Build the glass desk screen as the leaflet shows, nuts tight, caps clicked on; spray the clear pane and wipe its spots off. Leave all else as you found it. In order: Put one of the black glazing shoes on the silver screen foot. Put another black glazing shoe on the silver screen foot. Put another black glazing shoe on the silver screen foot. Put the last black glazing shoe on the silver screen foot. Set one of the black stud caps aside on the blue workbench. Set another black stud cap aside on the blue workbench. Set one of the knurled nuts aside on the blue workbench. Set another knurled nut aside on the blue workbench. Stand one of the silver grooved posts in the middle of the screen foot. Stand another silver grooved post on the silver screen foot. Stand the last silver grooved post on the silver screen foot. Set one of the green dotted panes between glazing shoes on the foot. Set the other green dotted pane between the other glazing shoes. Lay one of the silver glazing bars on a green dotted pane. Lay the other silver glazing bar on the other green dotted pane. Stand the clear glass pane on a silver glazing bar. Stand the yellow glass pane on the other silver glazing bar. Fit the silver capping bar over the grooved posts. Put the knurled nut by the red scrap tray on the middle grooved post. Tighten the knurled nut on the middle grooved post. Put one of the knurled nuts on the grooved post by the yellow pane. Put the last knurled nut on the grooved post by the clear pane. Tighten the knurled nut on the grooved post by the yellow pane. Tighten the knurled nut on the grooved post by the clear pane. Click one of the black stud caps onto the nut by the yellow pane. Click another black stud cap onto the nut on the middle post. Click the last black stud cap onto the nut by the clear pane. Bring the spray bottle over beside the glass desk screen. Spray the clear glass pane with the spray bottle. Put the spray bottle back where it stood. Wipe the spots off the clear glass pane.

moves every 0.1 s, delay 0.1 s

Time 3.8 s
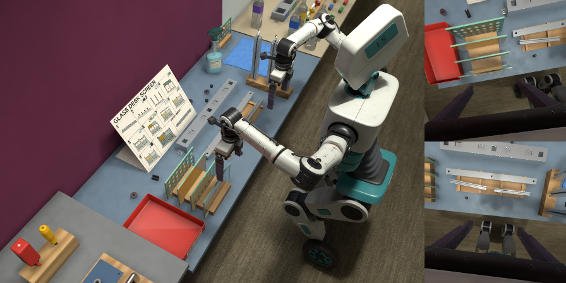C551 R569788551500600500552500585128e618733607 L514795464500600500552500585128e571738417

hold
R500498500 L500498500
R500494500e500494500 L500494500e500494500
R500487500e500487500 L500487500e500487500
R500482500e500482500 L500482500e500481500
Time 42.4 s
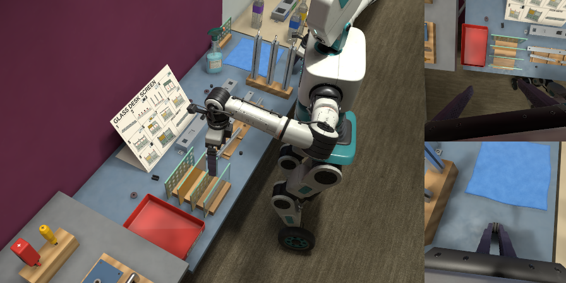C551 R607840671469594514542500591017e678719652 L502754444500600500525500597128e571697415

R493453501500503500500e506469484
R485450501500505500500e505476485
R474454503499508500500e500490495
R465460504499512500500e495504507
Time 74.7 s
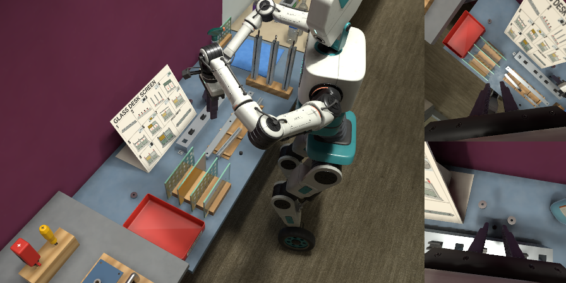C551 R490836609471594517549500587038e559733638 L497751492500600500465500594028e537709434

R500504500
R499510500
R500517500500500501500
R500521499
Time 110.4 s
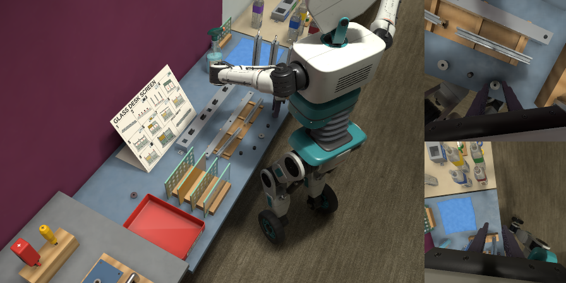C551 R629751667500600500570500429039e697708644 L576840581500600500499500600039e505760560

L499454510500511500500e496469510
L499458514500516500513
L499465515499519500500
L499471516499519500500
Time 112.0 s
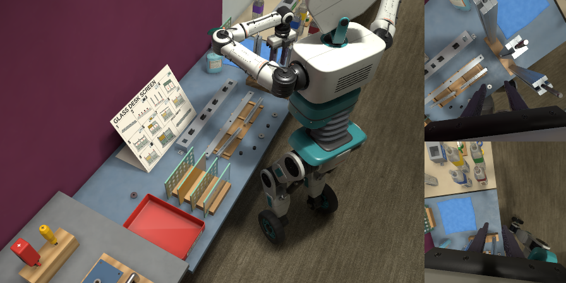C551 R629751667500600500570500429039e697708644 L575786607501600499587500549052e509728571

L499475516500519501500e509484506
L499475516500519501500
L499475516500518500500
L499474517500518500500e509479503
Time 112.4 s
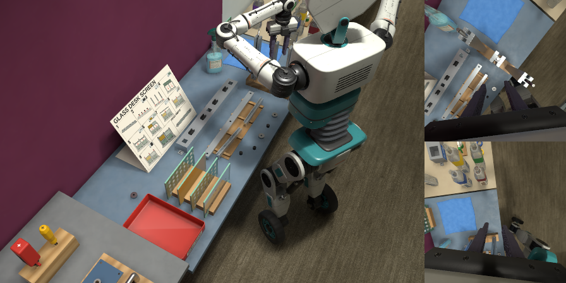C551 R629751667500600500570500429039e697708644 L575773615500600500598500519052e513721574

L499474516500519500500e510476502
L500474516501519500500e511477502
L500475517501519500500e511478501
L499475517501519500500e512481502
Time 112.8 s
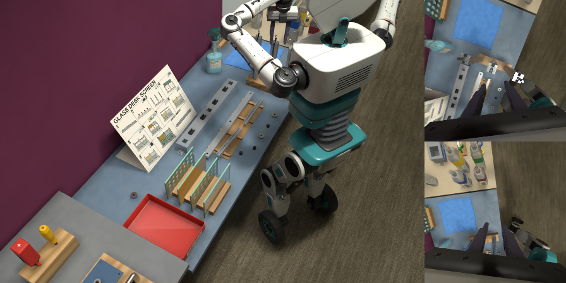C551 R629751667500600500570500429039e697708644 L574763622500600500600500494052e517713575

L499475516500519500500e514480502
L498476516500519500500e515481502
L499479516500519500500e515485503
L500492514501517500500e511489502
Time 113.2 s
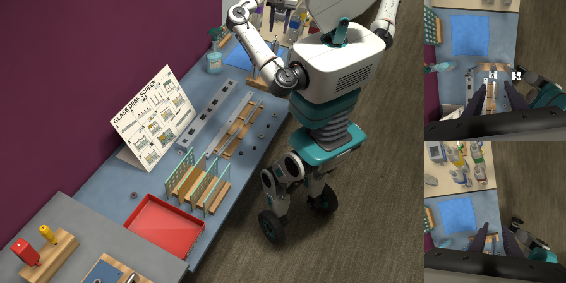C551 R629751667500600500570500429039e697708644 L574752630501600499593499462052e525703576

L499511511501512500500e504498502
L499521507501507500500e499507503
L500521503e496509502
L500513500
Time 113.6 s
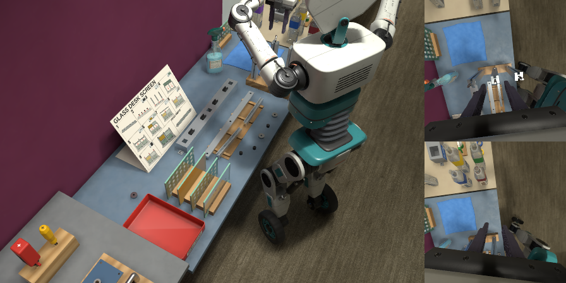C551 R629751667500600500570500429039e697708644 L574758633500600500587500451052e525704577

L500506499500500500500
L500501500
hold
hold
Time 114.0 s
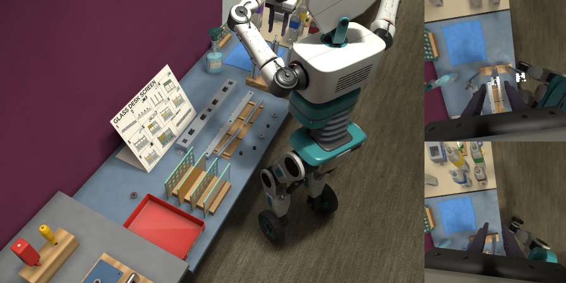C551 R629751667500600500570500429039e697708644 L574760633500600500587500451052e525705577

L500505500
L500512500
L499523500
L500531500
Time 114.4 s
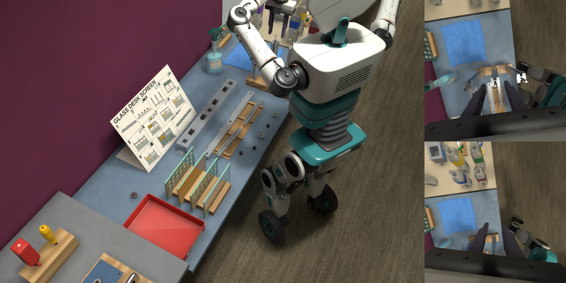C551 R629751667500600500570500429039e697708644 L574765633500600500587500451052e523708578

L500533500500499501500
L500531500
L500523500e496509500
L500514500e497504499
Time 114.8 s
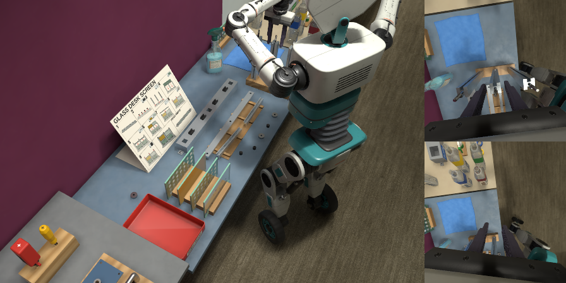C551 R629751667500600500570500429039e697708644 L574778633499600500588500452052e522714579

L500506500
hold
L500500500
L500500500500500500460
L500500500500500500460
L500500500500500500460
hold
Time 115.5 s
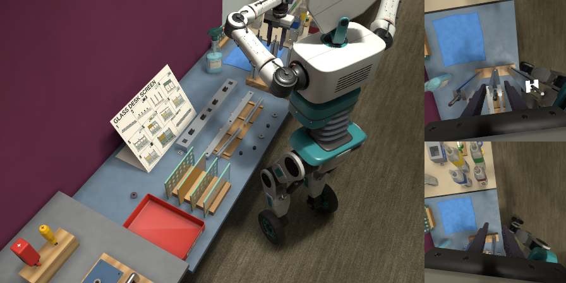C551 R629751667500600500570500429039e697708644 L574780633499600500588500452052e522714579

hold
L500500500500500500464
hold
hold
hold
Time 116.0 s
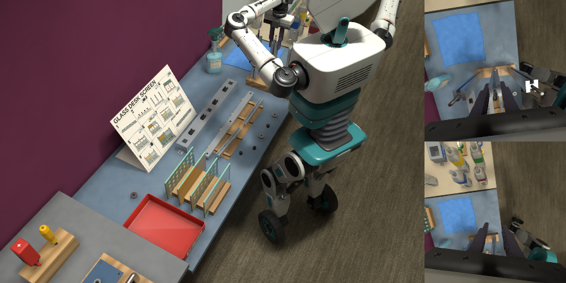C551 R629751667500600500570500429039e697708644 L574780633500600500588500452030e522714579

hold
L500493500
L500484500
L500469500
L498457499501500500500
L488453493e495478488
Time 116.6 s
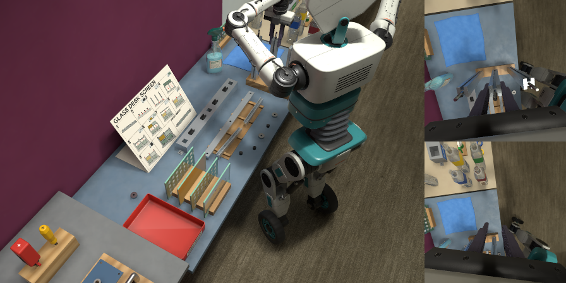C551 R629751667500600500570500429039e697708644 L574773633500600499588500452030e522711579

L477458485e485481481
L465473477e474489474
L457487472e466497468
L453494470e465502465
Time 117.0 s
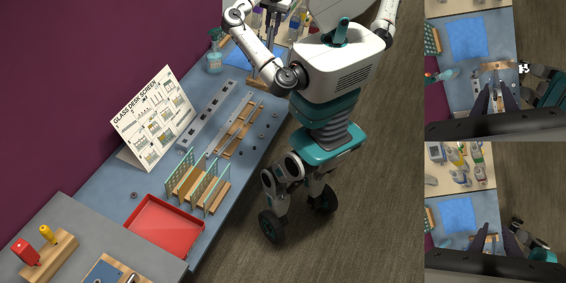C551 R629751667500600500570500429039e697708644 L562756625500600501588501452030e512704567

L453496470e467504463
L454496470e471506463
L454496470e474505461
L453496470499501500500e479498457
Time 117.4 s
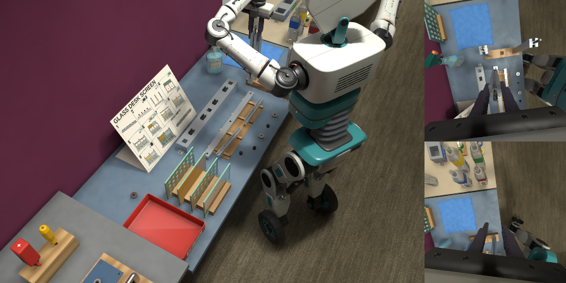C551 R629751667500600500570500429039e697708644 L541755612500600501588501452030e498707550

L453495470e482499456
L454495470e484506459
L453496470e486510461
L453496470e489510462
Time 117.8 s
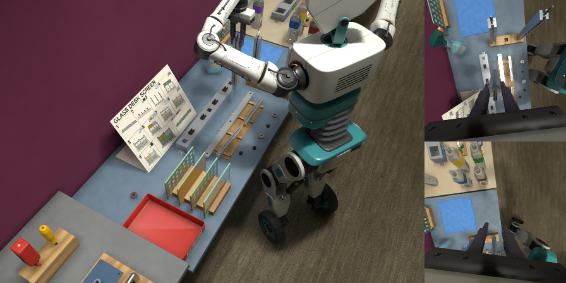C551 R629751667500600500570500429039e697708644 L520753599500600500587500451030e491709531

L454496471e494503462
L454499471e496504463
L457504473e496510468
L469519480e496515476
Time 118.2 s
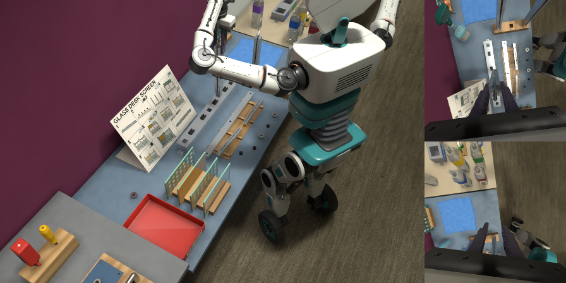C551 R629751667500600500570500429039e697708644 L502753588500600500587500451030e489711518

L483532489e497516483
L494530496
L500518500
L501507500
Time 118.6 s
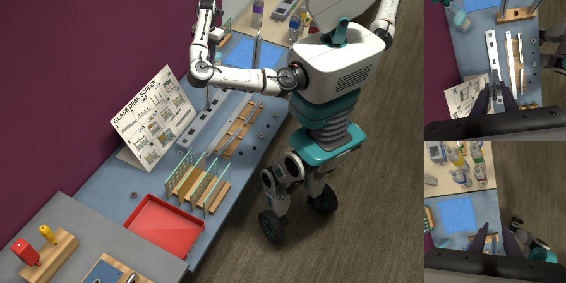C551 R629751667500600500570500429039e697708644 L493765582500600500587500451030e487718510

L501501500
hold
hold
L500502500
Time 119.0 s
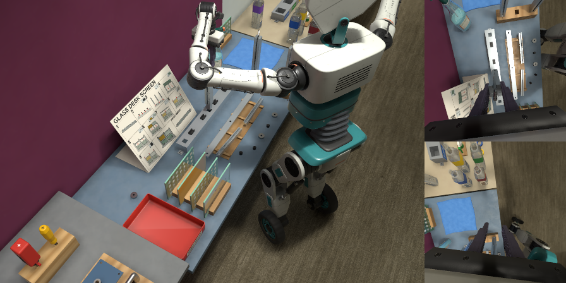C551 R629751667500600500570500429039e697708644 L493766582500600500587500451030e487718510

L500505500
L500507499499501500500
L500508500
L501511500
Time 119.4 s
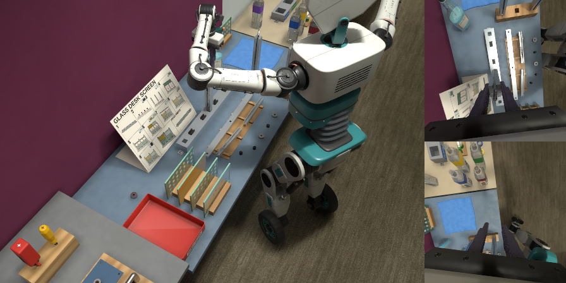C551 R629751667500600500570500429039e697708644 L493769582500600499587500450030e487719510

L501514500
L500516500
L500515500
L500511499
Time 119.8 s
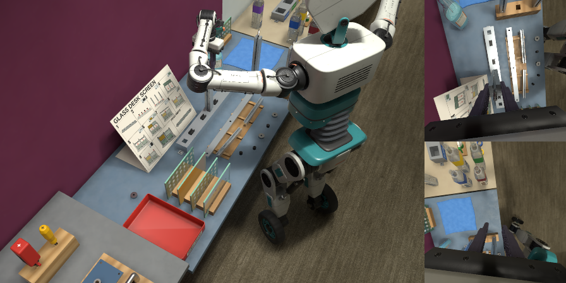C551 R629751667500600500570500429039e697708644 L493777582500600499587500450030e487722509

L500506499
L500503500
hold
hold
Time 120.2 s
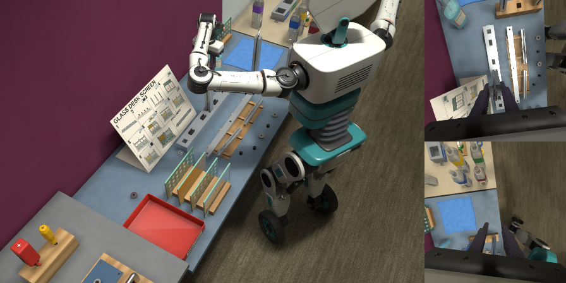C551 R629751667500600500570500429039e697708644 L493778582500600499587500450030e487722509

hold
L500499500
hold
hold
hold
L500500500500500500514
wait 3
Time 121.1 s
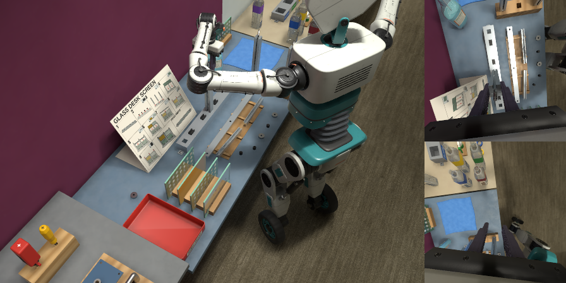C551 R629751667500600500570500429039e697708644 L493778582500600499587500450043e487722509

hold
hold
L500498500
L500493500
L501484499
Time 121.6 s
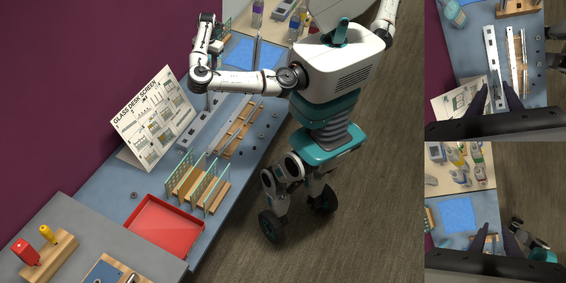C551 R629751667500600500570500429039e697708644 L493777582500600499587500450044e487722509

L501469499
L501456501
L502450502
L507452508e504478517
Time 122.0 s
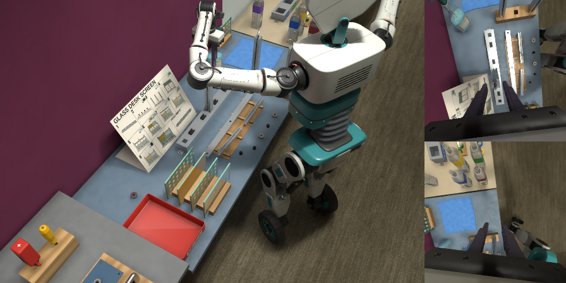C551 R629751667500600500570500429039e697708644 L494759582500600500587500450044e487717512

L519462520e508469524
L530475530500500500508e510470532
L535488537e510479537
L537497539e511485540
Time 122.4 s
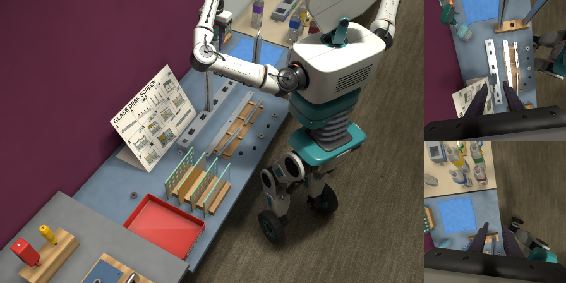C551 R630751667500600500570500429039e697708644 L505747594500600499587500450044e491705525

L538499539e513488541
L539499540e516488541
L539499540e519489541
L538499539e522491541
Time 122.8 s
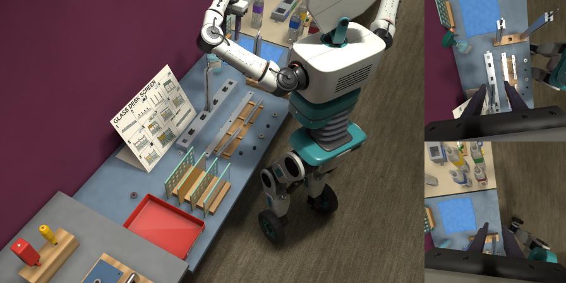C551 R629751667500600500570500429039e697708644 L520747609500600499587500450052e496701539

L538499539501499500500e525493539
L538499540e529494539
L539499540e533495539
L539500540e535499538
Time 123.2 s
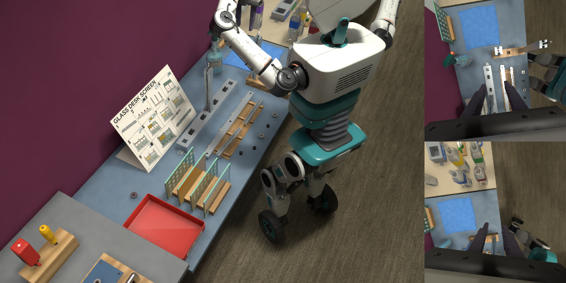C551 R629751667500600500570500429039e697708644 L537746626500600499587500451052e508697557

L538502539e538501536
L533510534e533505530
L522524524e517511518
L511532513e503514509
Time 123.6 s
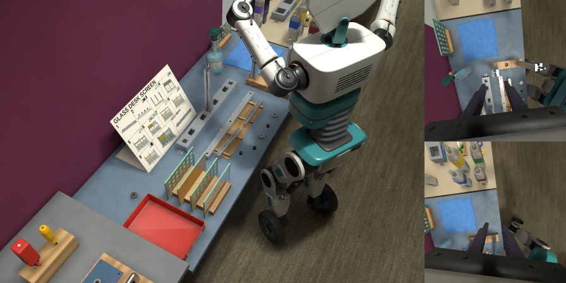C551 R630751667500600500570500429039e697708644 L553752643500600499587500451052e526699575

L503527505e496511503
L500516501
L499506500
L500502500
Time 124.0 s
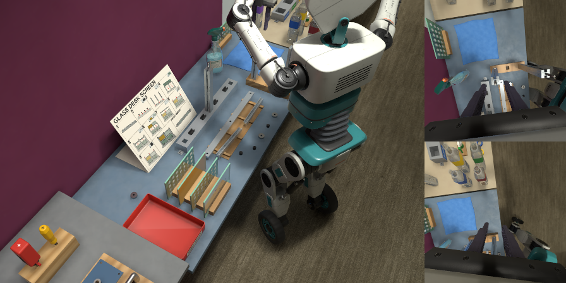C551 R629751667500600500570500429039e697708644 L554759644500600500587500451052e525702576

hold
hold
L499505500
L500512500
L500522500
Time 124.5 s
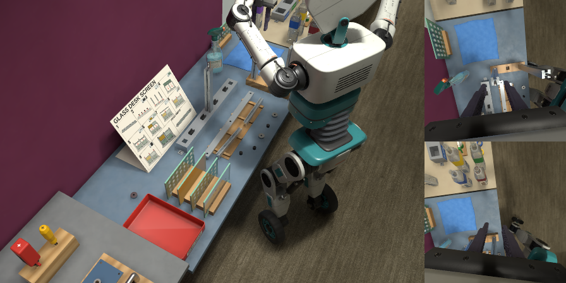C551 R629751667500600500570500429039e697708644 L554760644500600500587500451052e524703576

L499530500
L499534499
L500531499501499499500e493510500
L500523500e495506499
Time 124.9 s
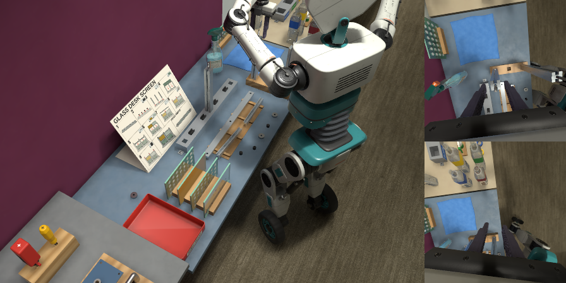C551 R629751667500600500570500429039e697708644 L554774644500600500587500451052e520710576

L500514500e497507501
L500507500e499504501
L500502500
hold
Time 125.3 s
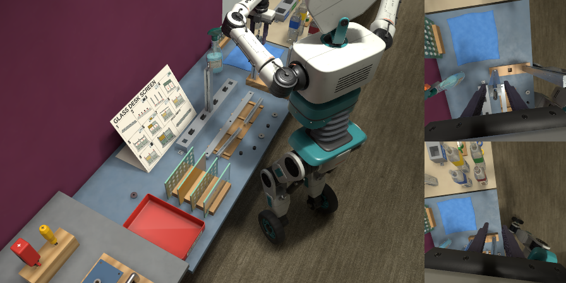C551 R629751667500600500570500429039e697708644 L554780644501600501588500452052e519711576

L500499500500500500460
L500500500500500500460
L500500500500500500460
L500500500500500500460
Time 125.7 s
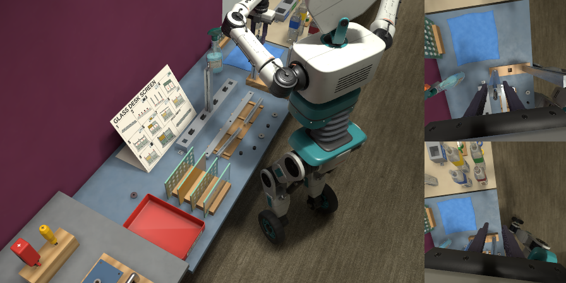C551 R629751667500600500570500429039e697708644 L554780644501600501588500452034e519711576

L500500500500500500490
L500500500500500500490
L500500500500500500490
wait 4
L500493500
L500485500
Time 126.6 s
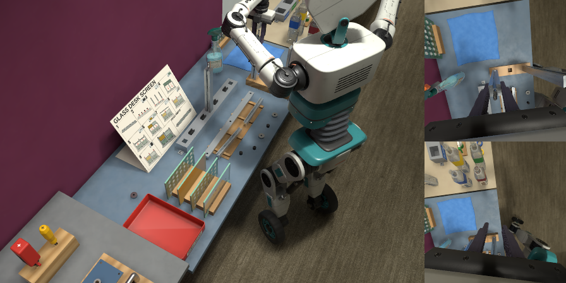C551 R629751667500600500570500429039e697708644 L554779644501600500588500452030e520711576

L500471500
L498459499
L488456495
L474461491e492482486
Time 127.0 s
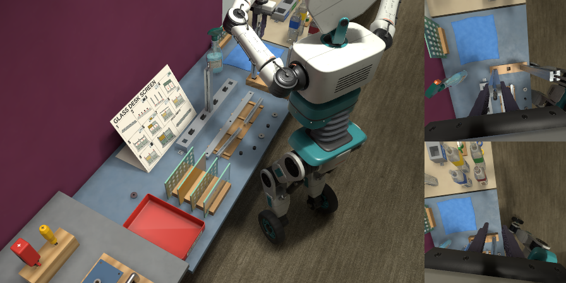C551 R630751667500600500570500429039e697708644 L552764643501600500588500452030e521705575

L460473486e482488480
L453484483500501500500e476495476
L450492482e475500475
L452496482e477502476
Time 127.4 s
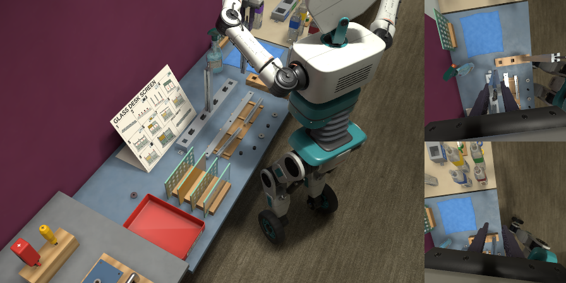C551 R629751667500600500570500429039e697708644 L533756636501600501587500451030e511702565

L465510486e481507482
L479524492e485512488
L491525497e491512495
L498517499500500500500e495508498
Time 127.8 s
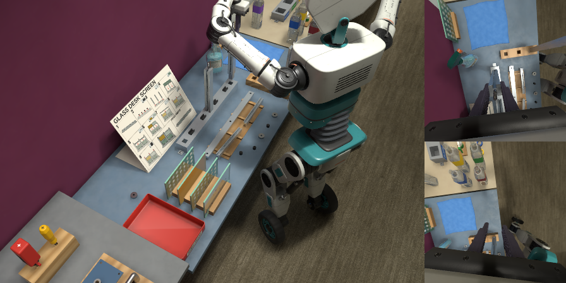C551 R629751667500600500570500429039e697708644 L522764632501600501587500451030e504707559

L500507500e498504500
hold
hold
hold
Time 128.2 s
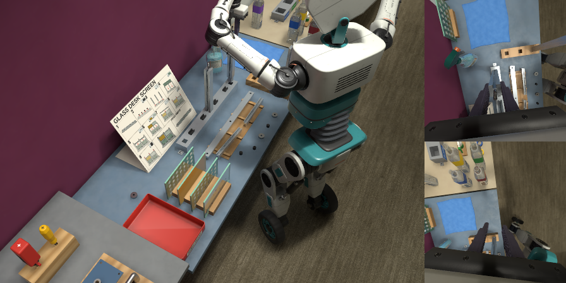C551 R629751667500600500570500429039e697708644 L522766632500600501587500451030e504708559

hold
L501502499
L501505499
L500507499
L500508500499500500500
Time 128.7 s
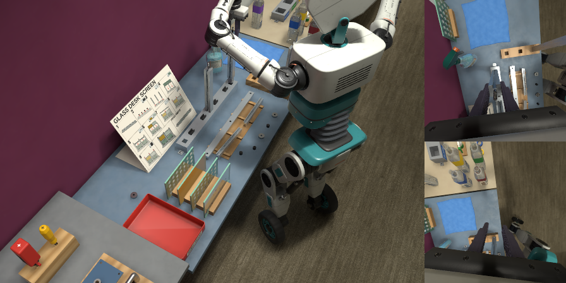C551 R629751667500600500570500429039e697708644 L522768632500600501587500451030e503709559

L500512500
L500515500
L500516499
L500515499e498504499
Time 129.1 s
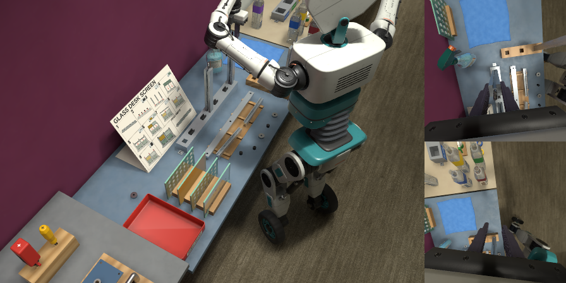C551 R629751667500600500570500429039e697708644 L522775632500600500587500451030e502712559

L500511500e499502499
L500506500e500502500
Le500501500
hold
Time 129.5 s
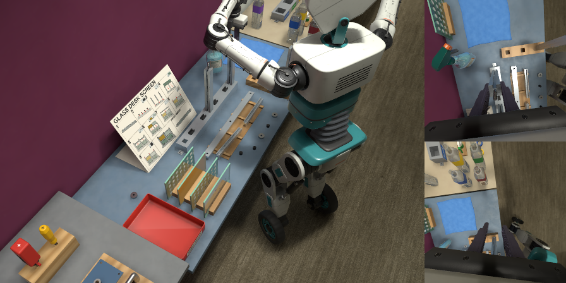C551 R629751667500600500570500429039e697708644 L522778632500600500587500451030e502713559

hold
hold
L500499500
hold
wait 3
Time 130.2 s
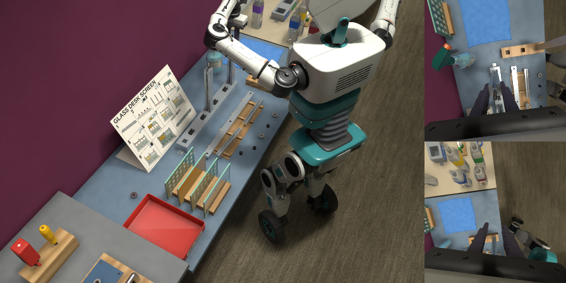C551 R629751667500600500570500429039e697708644 L522778632500600500587500451030e502713559

hold
hold
hold
L500499500500500500514
L500500500
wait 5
L500497500
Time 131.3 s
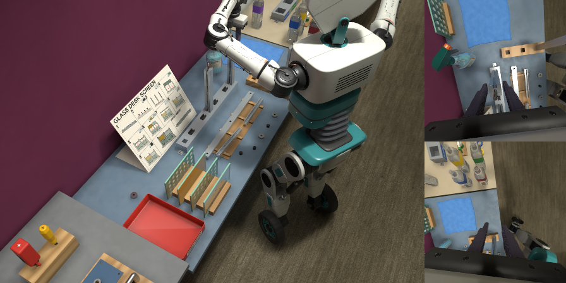C551 R629751667500600500570500429039e697708644 L522778632500600500587500451044e502713559

L501492500
L501480500
L500466499
L501454499
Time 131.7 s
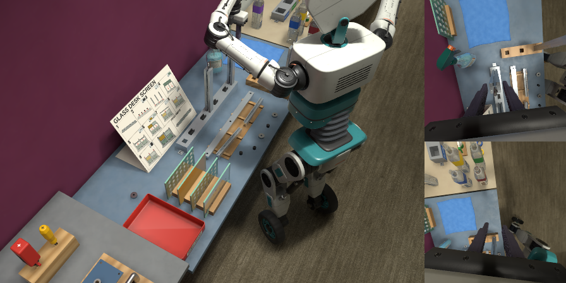C551 R629751667500600500570500429039e697708644 L522769632501600500587500451044e503709559

L503449500e512476502
L514454498e514476503
L530464496500500500508e514480504
L543478494
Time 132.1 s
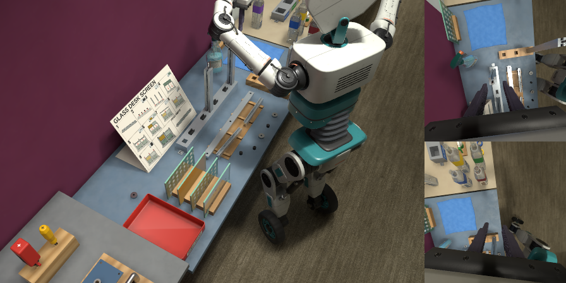C551 R629751667500600500570500429039e697708644 L526752631501600501587500451044e507702560

L551490493
L553497492499500500500
L553498493e517490510
L554499493e519489511
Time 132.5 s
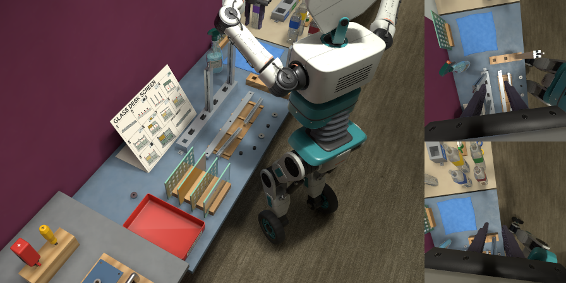C551 R629751667500600500570500429039e697708644 L551747628500600500587500451052e515696564

L554499493e521491512
L554499492e523492513
L554498492e526492514
L553500493500501500500e528492514
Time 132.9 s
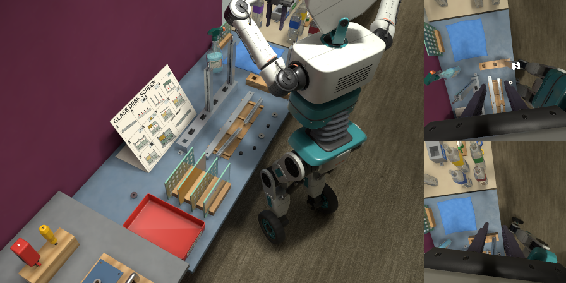C551 R629751667500600500570500429039e697708644 L572747625500600500587500451052e522692568

L552504493e529494514
L542515494
L526528497
L511531499
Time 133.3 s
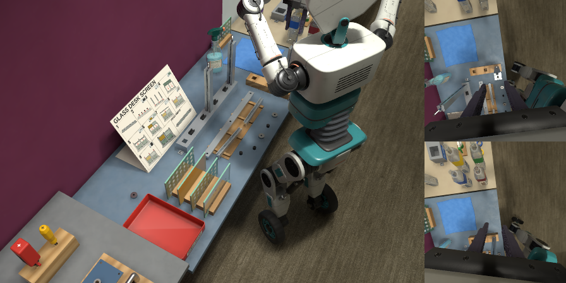C551 R630751667500600500570500429039e696708644 L592751622499600500587501450052e534690574

L503523500
L501512500
L500505500
hold
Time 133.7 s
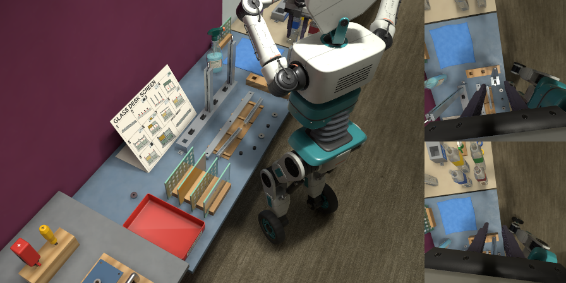C551 R629751667500600500570500429039e697708644 L594760622500600500587500450052e534694576

hold
L500501500
L500505500
L500511500500499500500
L499522500e498505503
